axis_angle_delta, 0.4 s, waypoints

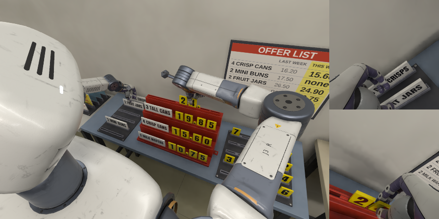R 629 -15 1045, 3 2 -100, 99 -17 3, 3, tips 15 35 125, 24 52 126, 7 55 125, -10 42 59, -21 41 54. L 691 413 887, 4 0 -100, -100 1 -4, 26, tips 15 -26 124, 23 -67 126, 7 -67 125, -10 -40 66, -21 -39 59. Base. Camera 25 -206 1571, 64 37 -67, 44 -90 -8

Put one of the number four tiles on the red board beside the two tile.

right position: -0.5 -0.1 2.4; gripper: 2.5; thumb: 0.0 -1.1 0.0; index: 0.0 1.4 0.0; middle: 0.0 1.2 0.0; ring: 0.0 -0.1 0.3; little: 0.0 0.0 0.2
left position: 0.0 0.0 0.0; gripper: 2.6; thumb: 0.0 0.0 0.0; index: 0.0 0.0 0.0; middle: 0.0 -0.1 0.0; ring: 0.0 0.0 0.0; little: 0.0 0.0 0.0
